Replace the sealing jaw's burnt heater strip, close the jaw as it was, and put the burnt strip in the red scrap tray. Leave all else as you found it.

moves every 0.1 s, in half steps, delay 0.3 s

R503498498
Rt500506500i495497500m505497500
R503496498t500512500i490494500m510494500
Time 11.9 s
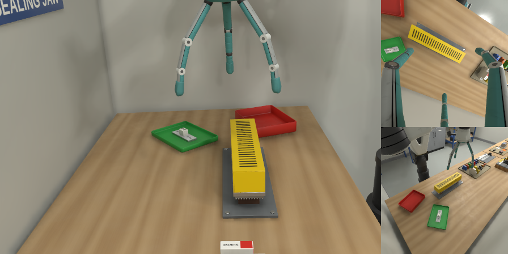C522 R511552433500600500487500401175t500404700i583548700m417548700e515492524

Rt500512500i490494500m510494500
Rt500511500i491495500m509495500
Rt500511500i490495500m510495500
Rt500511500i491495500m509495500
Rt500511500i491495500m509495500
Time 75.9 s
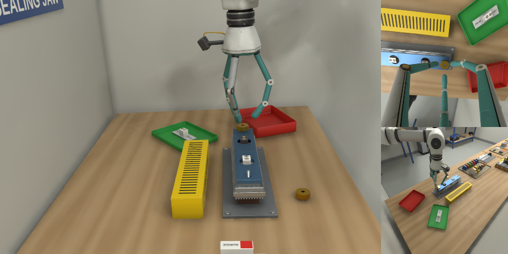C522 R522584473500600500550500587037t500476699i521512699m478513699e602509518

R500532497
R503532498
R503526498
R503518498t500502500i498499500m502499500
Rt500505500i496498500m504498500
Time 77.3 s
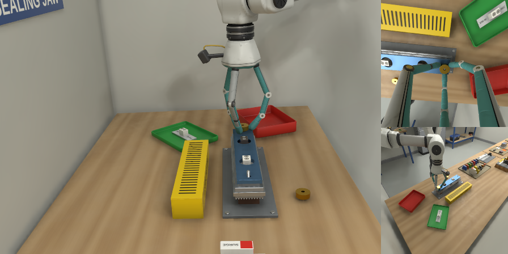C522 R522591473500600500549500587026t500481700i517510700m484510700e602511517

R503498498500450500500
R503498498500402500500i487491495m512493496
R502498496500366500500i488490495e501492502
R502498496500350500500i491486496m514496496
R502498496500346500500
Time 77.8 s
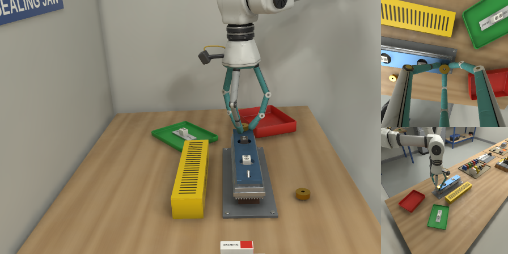C522 R522591473500600500536500593023t500482699i514512699m484508699e602512517

R502498496500346500500i492486496
R502498496500346500500e501494502
R502498496500344500500
R502498496500344500500i491486496m511493496
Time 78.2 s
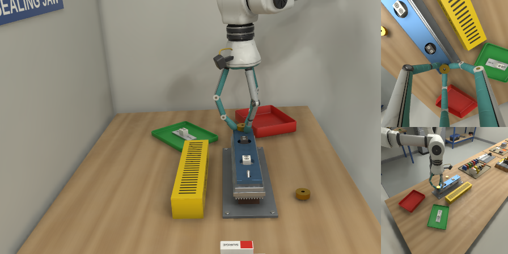C522 R522591473500600500455500589022t500482699i514512699m485509699e602511517

R502498496500344500500
R503498498500346500500e500496500
R503498498500346500500
R503498498500346500500m513494496
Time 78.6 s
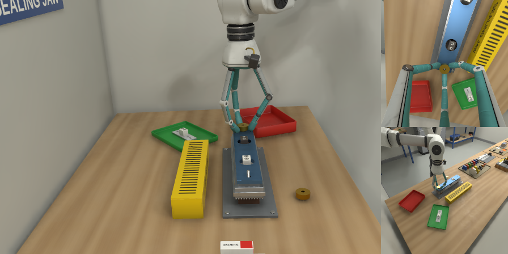C522 R522591473500600500402500521022t500483699i515509699m485509699e602510517

R503498498500344500500e501490502
R503498498500344500500
R503496498502344499500i489491496
R503496498500346500500
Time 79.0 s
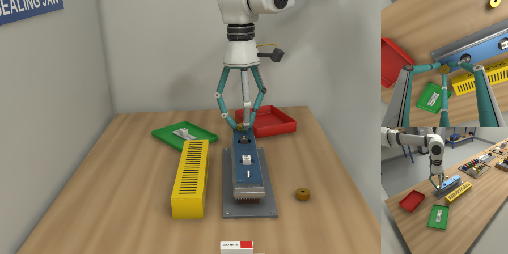C522 R522591473500600500422500437022t500483699i516508699m485509699e602509518

R503498498500346500500
R503498498500346500500e504496502
R503498498501346502500
R502496496501344502500
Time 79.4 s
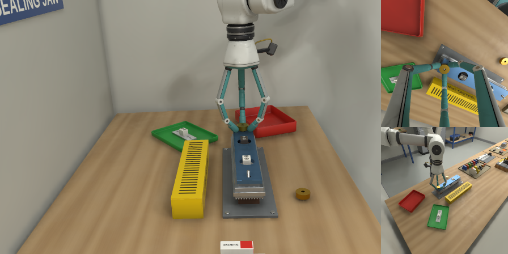C522 R522591473500600500500500400022t500482699i515508699m485509699e601508518

R503498498500344500500e500496500
R502498499500344500500
R502498499500346500500
R502496499501346502500e500496500
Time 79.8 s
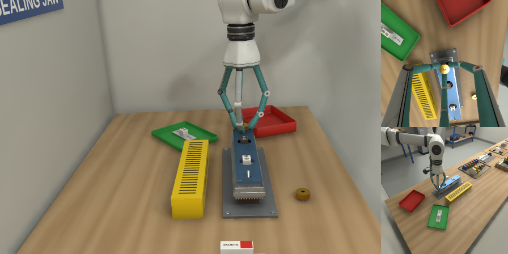C522 R522591473500600500578500437022t500482699i516508699m485508699e602508518

R503498498501354502500i488492495
R503498498500394500500
R502498499500442500500
hold
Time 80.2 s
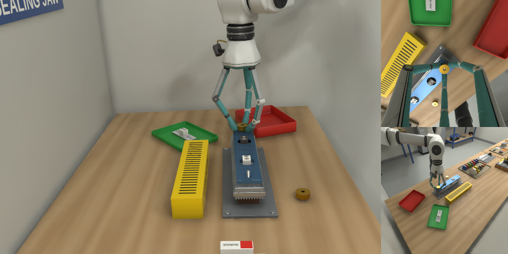C522 R522591473500600500598500520022t500482699i516508699m485509699e601507518

hold
hold
hold
R503498498500510500500t500505499i494496498m506497498
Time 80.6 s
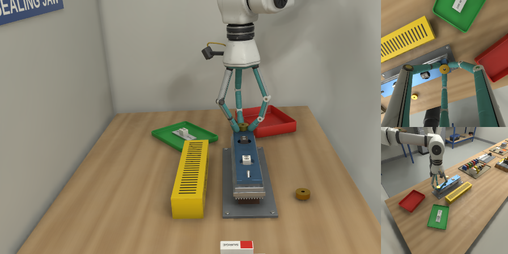C522 R522591473500600500584500554022t500482699i516508699m485509699e601507518

R503498498500526500500t500499500i500500501m501500500
R503498498500566500500i501500500m499500500
R502498499500606500500t500499500i501501500m498501500e500500500
R500498497500636500500t500499500i501502499m498501500
R500496497500648500500t500498500i502502500m497501500
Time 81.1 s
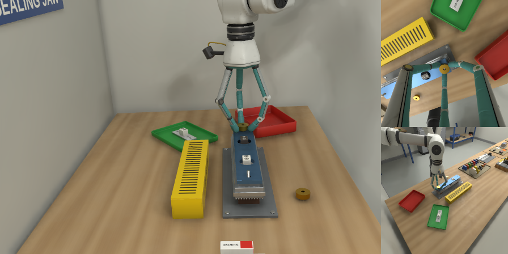C522 R522591473500600500589500546025t500481699i517508700m485509699e601507518

R502496496500652500500
R503496498500652500500i501501500e503504500
R502498499502652499500t500499500i501501500m498501500
R502498499502652499500t500499500i501501500
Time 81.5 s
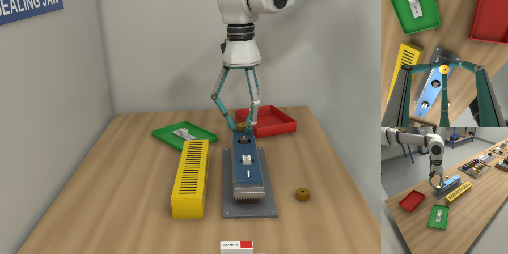C522 R522591473500600499596500473029t500479699i519510699m482511699e602507518

R500498497500652500500t500499500i501501500e500502500
R500498497501652502500t500499500
R500496497501652502500
R502498496500652500500
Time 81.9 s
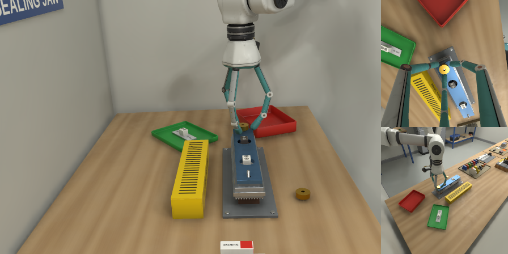C522 R522591473500600500541500409033t500477699i520511699m480512699e602508518

R502498496500652500500e504500502
R503498498500652500500
R502496499500652500500
R500496497500652500500
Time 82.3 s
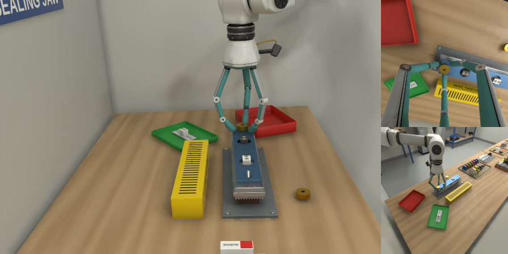C522 R522591473500600500457500410034t500476699i521512699m480512699e602509518

R500498497500654500500
R502498499500654500500e503504500
R503498498500652500500
R502496499500652500500
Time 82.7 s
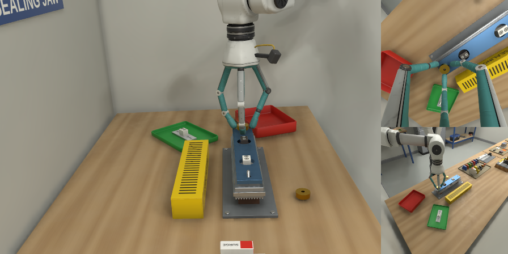C522 R522591473500600500403500476034t500476699i521511699m480512699e602509517

R503498498500652500500
R500498497500652500500e504502502
R502498496501652502500
R500496497501652502500t500502500i498499500m502499500
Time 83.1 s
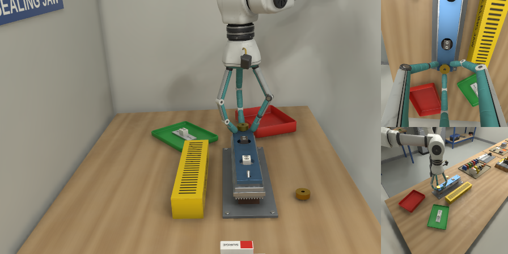C522 R522591473501600500419500559034t500476699i521511699m480512699e602510517

R503496498500652500500t500504500i496498500m504498500
R503498498500644500500t500504500
R503498498500604500500t500504500i496498500m504498500e503502500
R500498497500558500500t500504500i496498500m503498500
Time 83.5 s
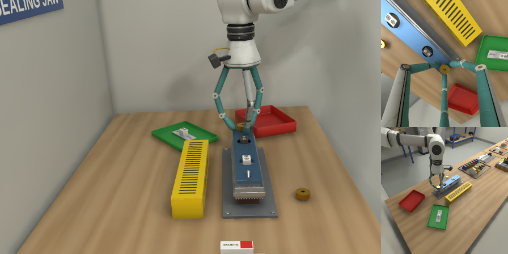C522 R522591473500600500494500600032t500477699i520511699m481511699e602511517

Rt500501500i500501500m503498500
Rt500502499i497499499
Rt500506498i491496497m508495497
Rt500508498i489494497m509494497
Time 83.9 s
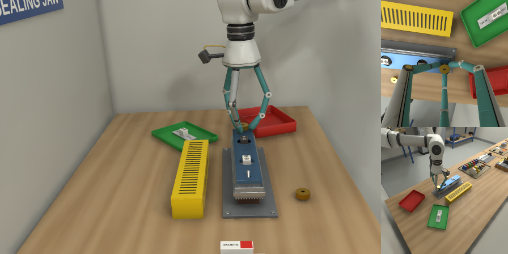C522 R522591473500600500548500588024t500481700i517509700m484510699e602511517

R502498499501472502500i490495497
R503496498501426502500
R503496498500382500500m509494497
R503496498500356500500i492494497m510496497e501492502
R503498498500348500500
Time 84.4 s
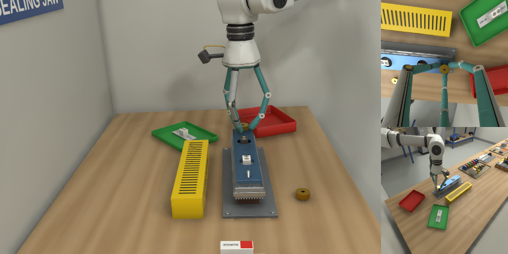C522 R522591473500600500547500588023t500482699i516509699m485509699e602511517

R503496498500346500500
R503498498500346500500
R500496497500346500500e501492502
R500498497500344500500
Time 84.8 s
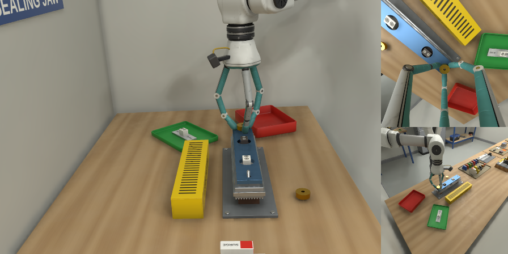C522 R522591473500600500475500597022t500482699i515510699m485509699e602510517

R500496497500344500500
R502496496501344502500
R503496498501346502500t500506498i492493497e500496500
R503498498500346500500
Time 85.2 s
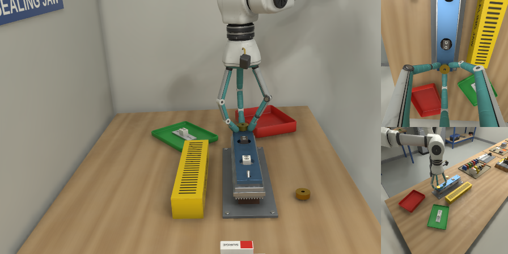C522 R522591473500600500409500542022t500483699i515510699m485509699e602510517

R503496498500346500500
R500498497500344500500e501492502
R503496498500344500500
R503496498500344500500
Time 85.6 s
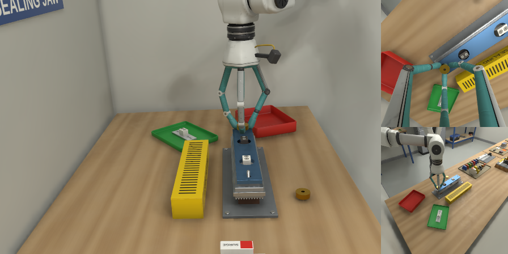C522 R522591473500600500410500456022t500483699i515510699m485509699e602509518

R502496496500346500500
R503498498501346502500
R503496498501346502500e500494500
R503496498501344502500
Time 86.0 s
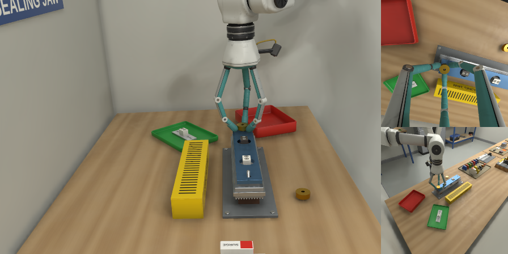C522 R522591473500600500467500405023t500482699i515509699m484509699e602508518

R502496499500344500500t500507498i493493497m512496496
R502498499500344500500m511497496
R502496499500346500500e500496500
R503496498501346502500
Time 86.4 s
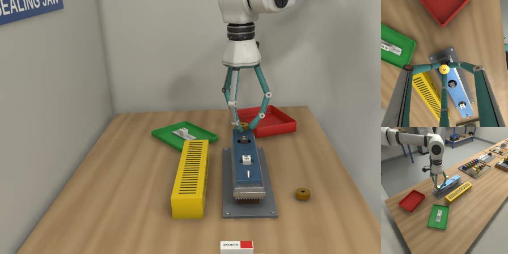C522 R522590473500600500562500421023t500482699i515509699m484509699e602507518

R503496498501346502500m510496497
R503496498501372502500e500496500
R502496499500418500500
hold
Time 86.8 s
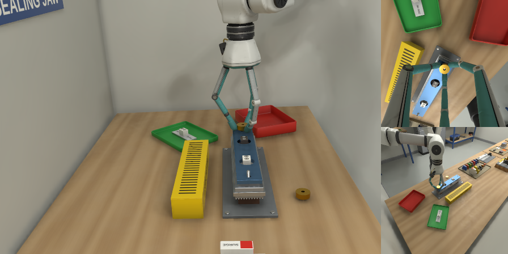C522 R522591473500600500600500499022t500482699i516508699m485509699e601507518

hold
hold
hold
hold
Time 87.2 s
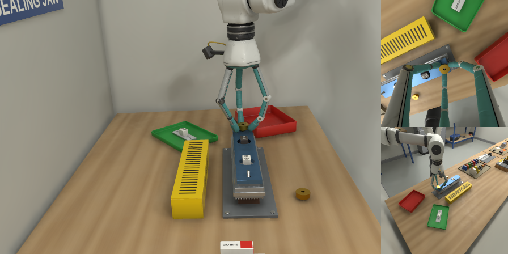C522 R522590473500600500585500553022t500482699i516508699m485509699e601506518

hold
hold
Ri492495497m509495497
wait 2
R502496499500510500500t500503499i496497499m505498499
R502496499500526500500t500501500i500499500m501500500
R503496498500566500500t500499500i501500500m499501500
R503496498502606499500t500498500i501501500m499501500
R503496498502636499500t500498500i502502500m498500500e500502500
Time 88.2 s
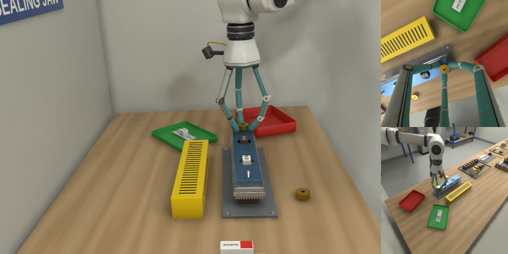C522 R522590473500600499586500551023t500482699i516508699m485509699e602506518

R500496497500648500500t500498500i502502500m498501500
R500498497501652502500t500498500m498501500
R500498497501652502500i502501500m498501500e504500502
R503498498500652500500t500499500i501501500m498501500
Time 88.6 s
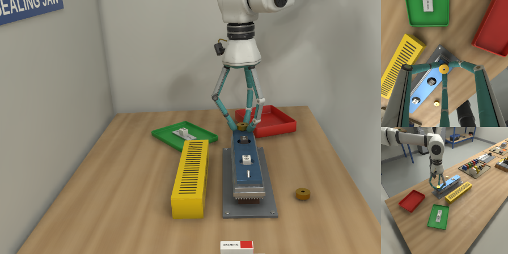C522 R522590473500600500600500495028t500479699i518509699m483511699e602507518

R502496496500652500500t500499500i501501500
R502496496500652500500
R503498498500652500500i500501500m499500500
R502498499500652500500e504500502
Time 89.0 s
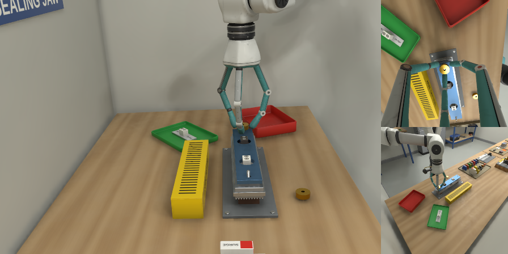C522 R522590473500600500560500420033t500477699i520511699m481512700e602507518

R502498499500652500500
R500496497500652500500
R502498496500652500500
R500498497500652500500
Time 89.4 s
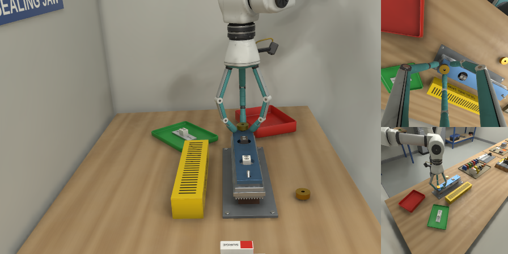C522 R522590473500600500477500403034t500476699i520512699m480512700e602508518

R502498499500652500500e503504500
R502496499500652500500
R503496498500654500500
R502498496500654500500
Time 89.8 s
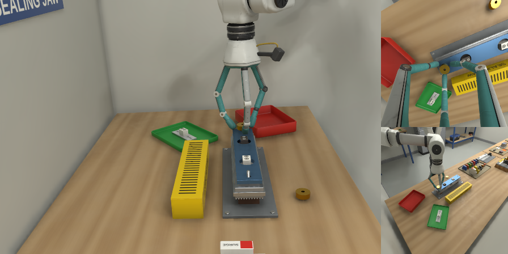C522 R522590473500600500411500455034t500476699i520512699m479512700e602509518

R500498497500652500500e504502502
R500496497501652502500
R502496499500652500500
R503496498500652500500
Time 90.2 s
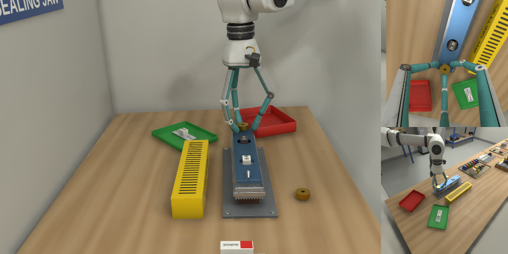C522 R522590473500600500409500541034t500476699i520512699m479512700e602510517

R502498499500652500500t500503500i498499500m502498500e503504500
R503498498500652500500t500505500i496497500m504497500
R500498497501644502500m504497500
R502498496501604502500t500505500i496497500m505498500
